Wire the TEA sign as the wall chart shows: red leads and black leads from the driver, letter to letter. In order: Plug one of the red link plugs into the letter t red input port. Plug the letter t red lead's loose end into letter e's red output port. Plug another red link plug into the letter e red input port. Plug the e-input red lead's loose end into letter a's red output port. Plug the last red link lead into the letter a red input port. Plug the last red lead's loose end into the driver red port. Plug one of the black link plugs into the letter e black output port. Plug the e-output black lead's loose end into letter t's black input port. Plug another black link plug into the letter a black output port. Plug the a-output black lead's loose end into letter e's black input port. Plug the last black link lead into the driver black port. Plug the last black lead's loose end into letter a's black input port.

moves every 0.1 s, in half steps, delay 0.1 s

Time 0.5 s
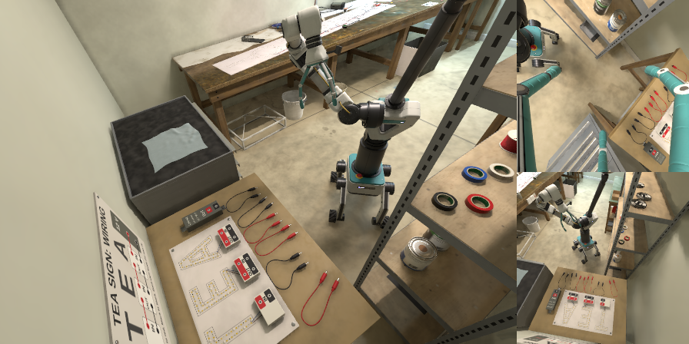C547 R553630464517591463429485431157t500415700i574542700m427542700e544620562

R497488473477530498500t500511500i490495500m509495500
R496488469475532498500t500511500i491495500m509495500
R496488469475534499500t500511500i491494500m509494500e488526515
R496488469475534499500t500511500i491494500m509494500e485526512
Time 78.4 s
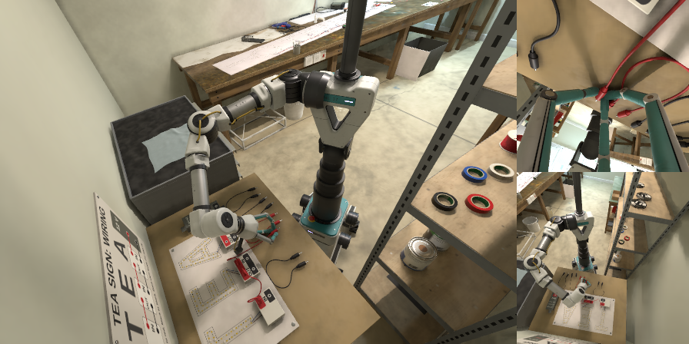C547 R492707366554578532449500586007t500486699i504507696m495506697e439622427

hold
hold
R503502503t500516495i490490496m512490494
R503498503t500517494i489489495m513489493
R505494504498500506500
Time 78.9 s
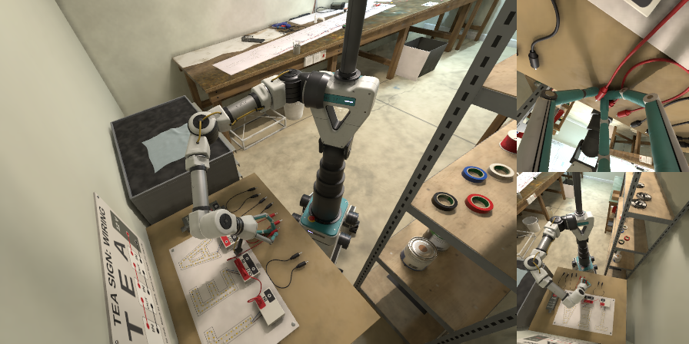C547 R492707366554578532449500586007t500486699i503506696m495506697e439622426

R505490504493502513500
R504482506487502525500
R504474506478502537500
R504466506471500547500
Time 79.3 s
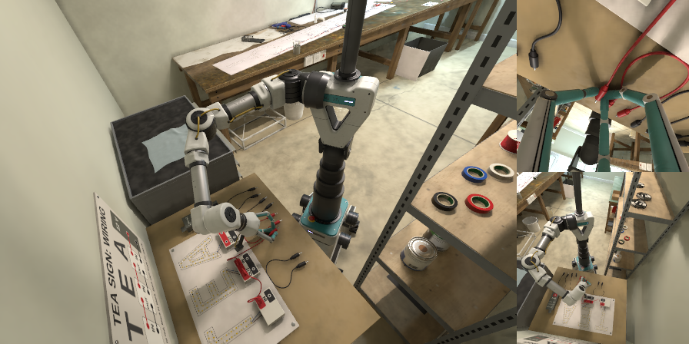C547 R492706366547584528450500586007t500486699i504506696m495506697e437619428

R504462506465500556500
R492462506461502561500e499402521
R480464503461502562500e506398513
R459466502460502564500e513404511
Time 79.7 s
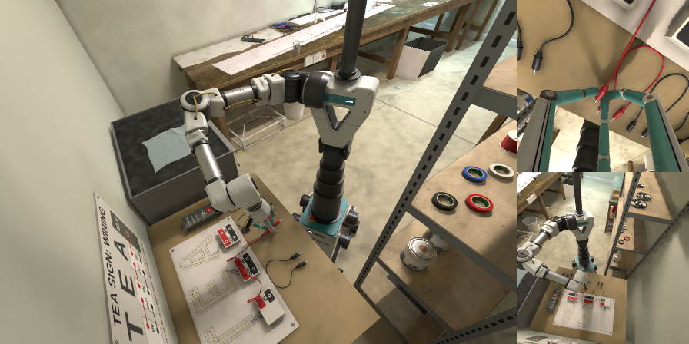C547 R489701366516598509450500587007t500486699i504506697m495506697e436604432

R444470501462502565500
R434470500461502567500
R430472500459502566500
R428474500459502566500
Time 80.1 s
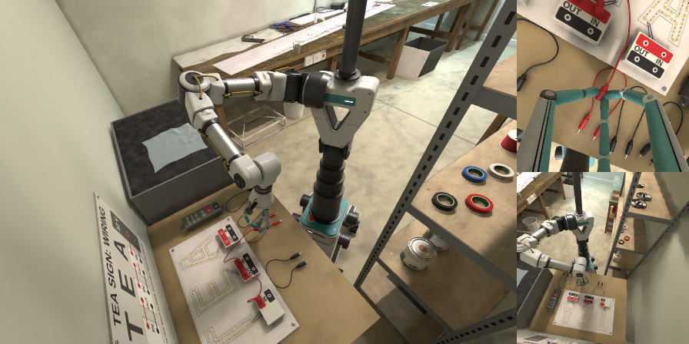C547 R477696365477596486451501587007t500486699i504506697m495506697e439588433

R427478497459502566500
R427482491462502565500e522506455
R430490483463502561500e519534447
R436500477468502554500
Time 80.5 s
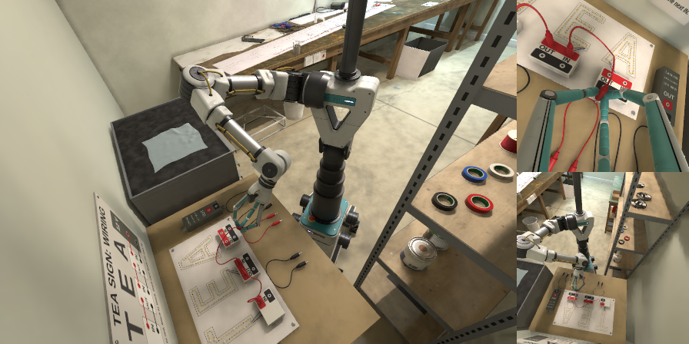C547 R461691362443574465451503587006t500486699i504506697m495506697e444582428

R444506473470502549500
R455512478478502539500
R468514482484502528500
R481512489
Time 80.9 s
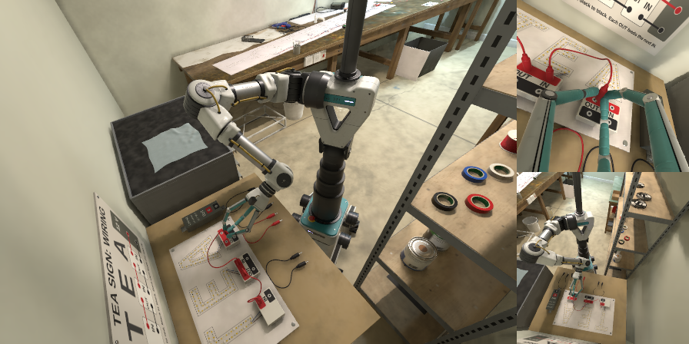C547 R450691358426550456451504587006t500486699i504506697m495506697e447590418

R493508495495500509500
R498504499
hold
hold
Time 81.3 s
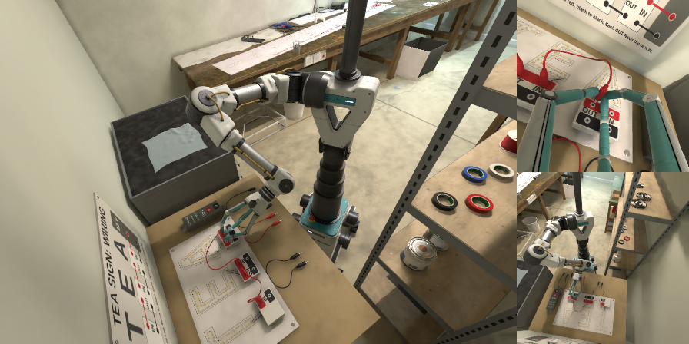C547 R448693356423545454451504587006t500486699i504506697m495506697e449594415

hold
R504500501
R504502501
R503506499
R503506499
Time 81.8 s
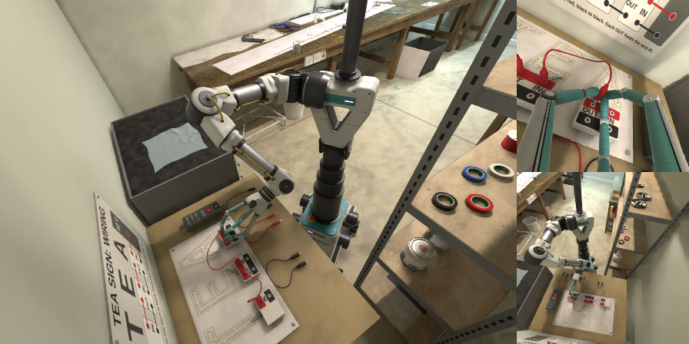C547 R448693356423545454451504587006t500486699i504506697m495506697e449594414

R502510501
R504512501
R504514501
R504514501
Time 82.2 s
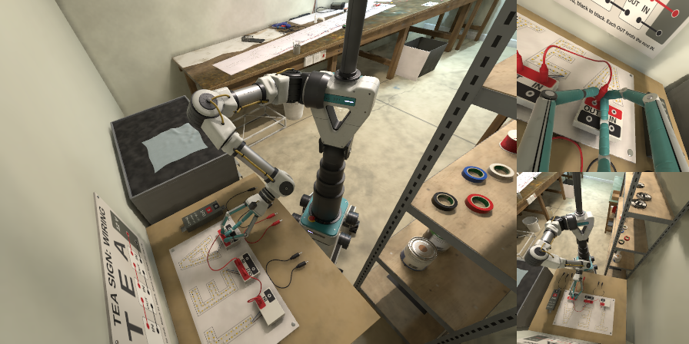C547 R448695356423545455451504587006t500486699i504506697m495506697e449596414

R502510501
hold
hold
hold
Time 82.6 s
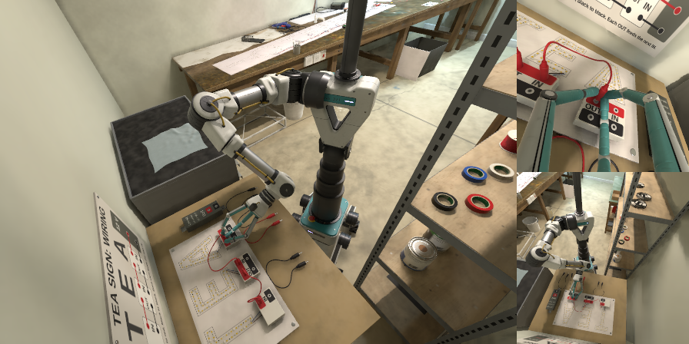C547 R448697356423545454451504587006t500486699i504506697m496506697e449597413

R503500503506500489500
R503500503511500481500
R501500503515500476500
R501504503515498476500
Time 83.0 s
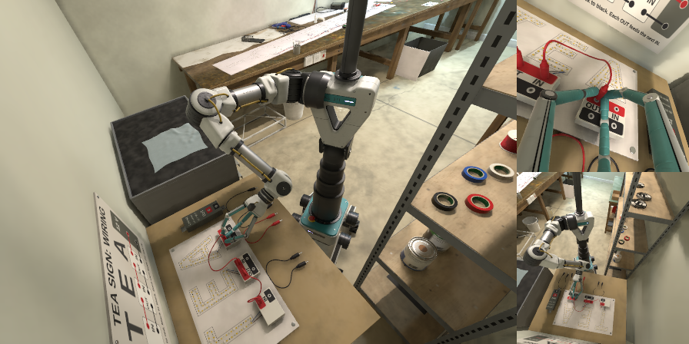C547 R448697356426551456451504587006t500486699i504506697m496506697e448596416

R502508501510498483500
R502508501
Ri487490494
Rt500513496i490492495m509492496
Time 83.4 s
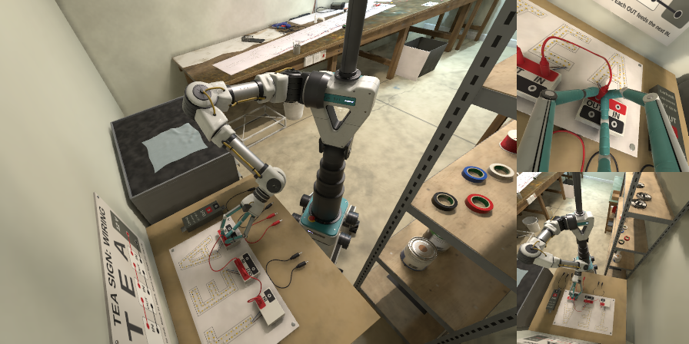C547 R448698356431559458451504587006t500486699i505506697m497506696e444593421

R504504501t500504499i496497499m503497499
R503500503t500499500i499500500m499500500
R503494503t500498500i500501500m498500500
R502486501503500499500t500498500i501500499m497501500
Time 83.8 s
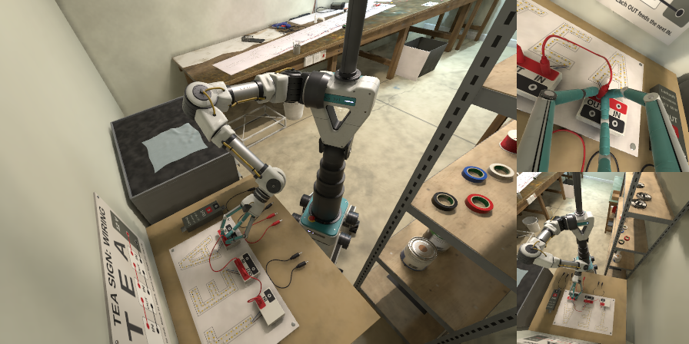C547 R448699357432560459451504587009t500484699i507507698m496507697e444593421

R500482500508500490500t500498500i501501499e482488534
R497480497514500478500t500497500i503501500m497502500e466494560
R494478494524498462500e454490588
R490476492531496449500t500499500i506502501m493503501
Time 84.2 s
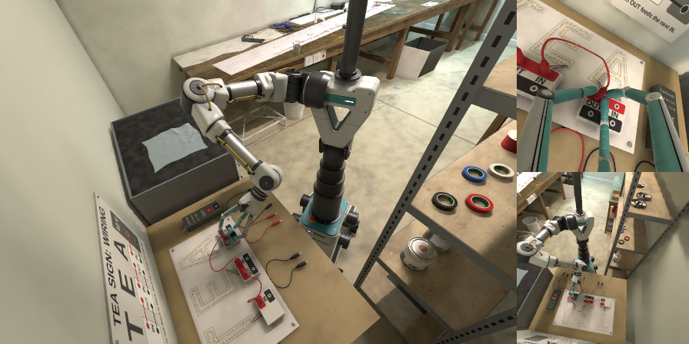C547 R448697357439570464451502587016t500481699i509508697m492508697e440591430

R490472488534496442500i507502502m493502502
R490472486535496438500t500499500i506501502m493501502
R489474483536496436500i504500501m495500501
R489476483535496438500m497500501
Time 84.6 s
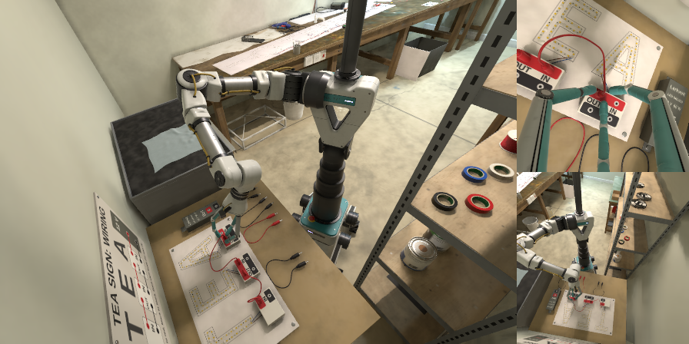C547 R448695356464591478451501587025t500480699i515510699m485510699e435589441

R490480486530496447500t500500501
R495484490524496457500t500501501i499499501m501499501
Rt500507500i494496500m507496500
R503494499507498487500t500511500i491495501m510494500
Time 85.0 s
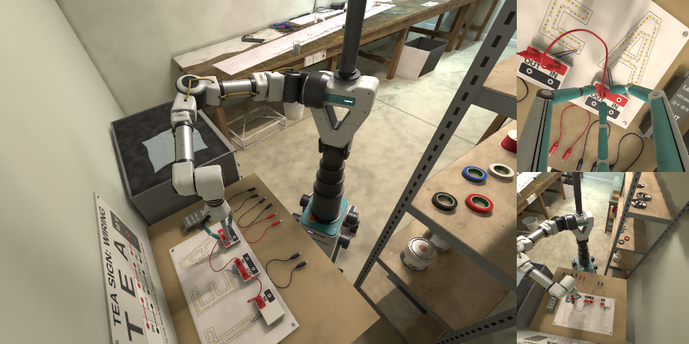C547 R447693355494600495449502586025t500480700i516509699m483510700e433595443

R504496501t500506498i495497498m506496498
R502496501500500500500t500501500i499500500m501499500
Rt500501500i499499500m501499500
Rt500508498i491495497m509495497
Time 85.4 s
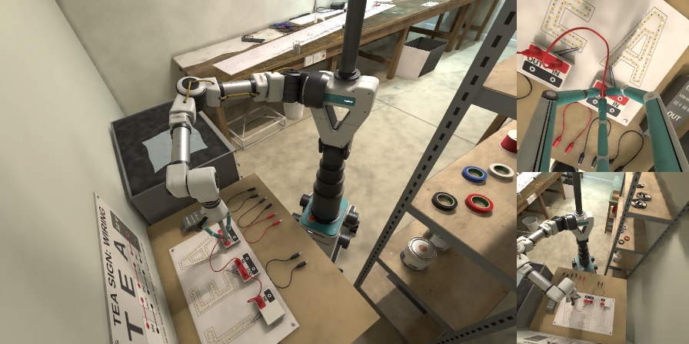C547 R448692355497600496449502586010t500488699i510506699m490505699e433596442

Rt500514495i483490493m517490493
Rt500515494i480489491m520489491
Rt500511496i484491493m516491493
Rm517491493
Rt500511496i484491493
Rm517491492
hold
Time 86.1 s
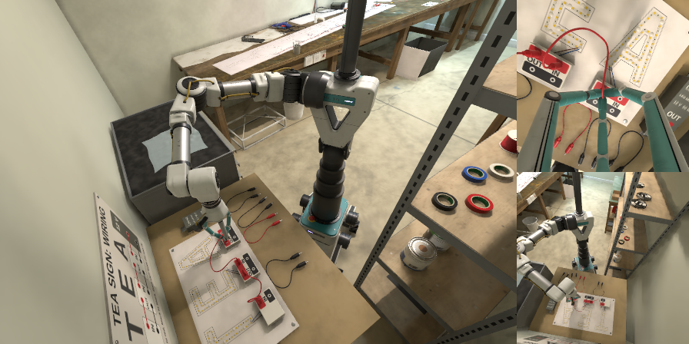C547 R448692355497600496449502586002t500493698i507504698m493504698e433596442

Rt500512495i483490492m518490491
Ri482490492
Rt500516494i478487489m523487489
R504502501t500523490i470483483m531483483
R505506504t500524489i468482482m533482482
R505512504m532482482
R503520503t500523490
R502526501t500524489i467481481m533481481
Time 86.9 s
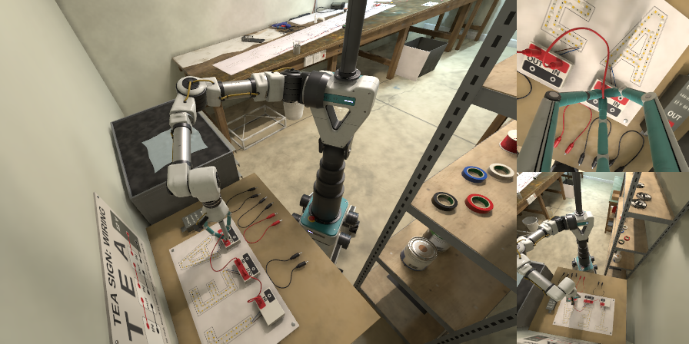C547 R448692355497600496449502586001t500494697i506504698m493504698e433596442

R502530501t500525488i466480480m534480480
Rt500526488i465480479m535479479
R501522503t500527487i463478478m537478478
Rt500529486i461477476m539477476
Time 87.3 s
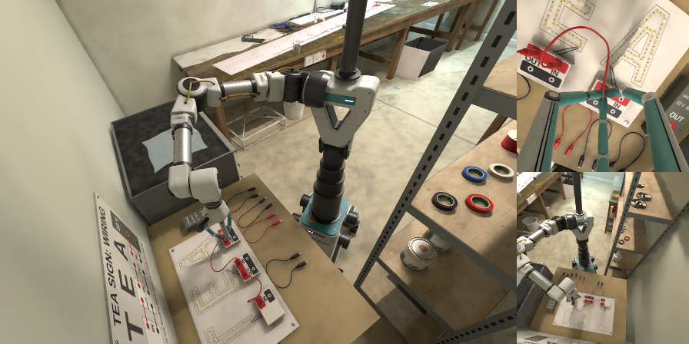C547 R448694355497600496449502586001t500494697i507504698m494504698e433597442

hold
hold
R502510501t500526488i464479479m536479479
R504500501t500513495i480488490m520488490
R504496501t500494501i502501499m498501499
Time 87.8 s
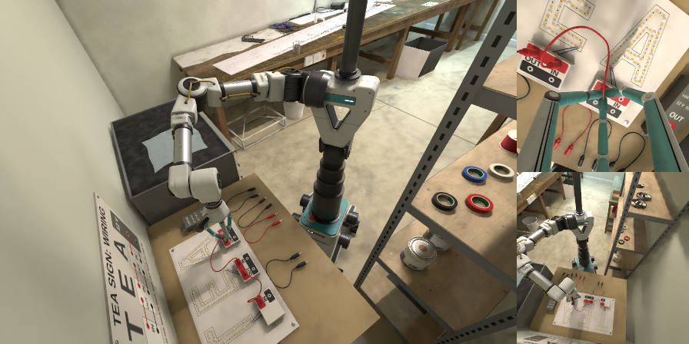C547 R448694355497600496449502586001t500494697i506504698m493504698e433597442

Rt500492503i506503502m494503502
R506492502t500485503i512507502m488507502
R506486502t500487502i513507502m488507502
R504480501t500493500i507504500m493504500
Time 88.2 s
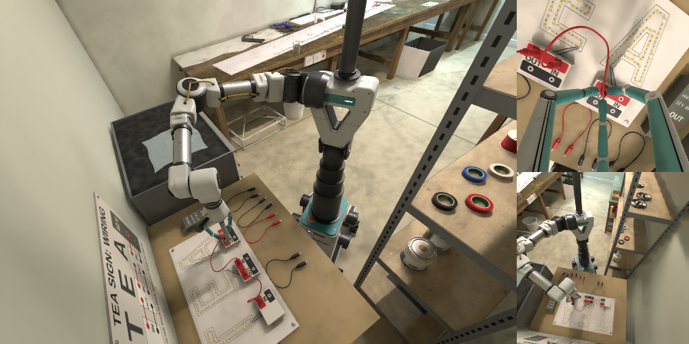C547 R448693355497600496449502586023t500482700i515509700m485509700e433597442

R506476502t500501500i500500499m500500499
R513468507i497499500m502499500
R526460511500502500500i498499500e501480509
R550460522t500504499i497498499m503498499e504474508
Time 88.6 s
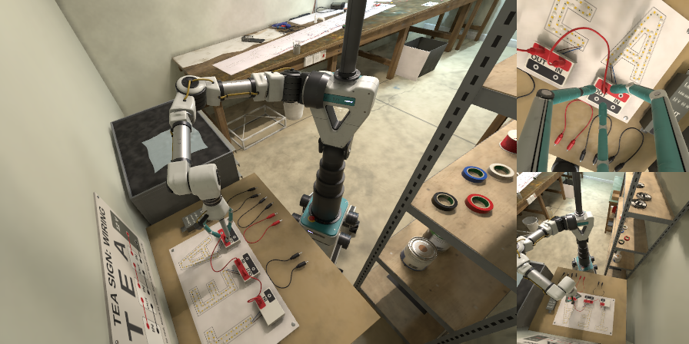C547 R449689355497600496449502586028t500480700i518510699m482510699e433595443

R575468533503504499500t500501500i499499500m501499500
R602490547504504499500
R618510555505506498500t500498500
R628528558
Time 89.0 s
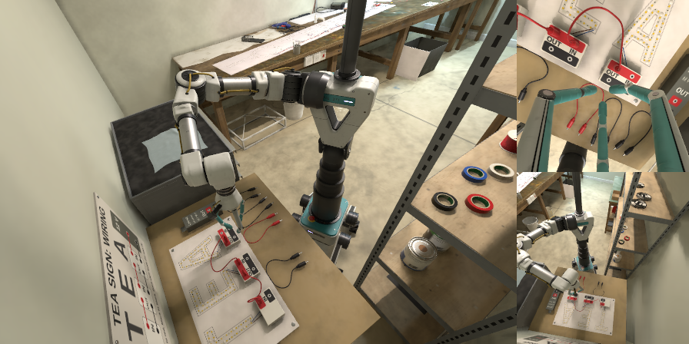C547 R462685361497600497451501587025t500481700i517510699m483509699e434591444

R630540559503506497500e509502476
R623546554504504495500e511504468
R610548550504504495500
R590544541503504497500
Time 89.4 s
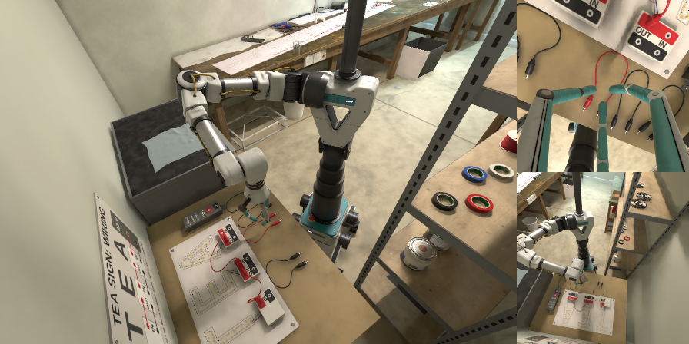C547 R484692371499600499454500589026t500480699i517510699m483509699e435590440

R567538532
R544528520
R525518513
R513508505
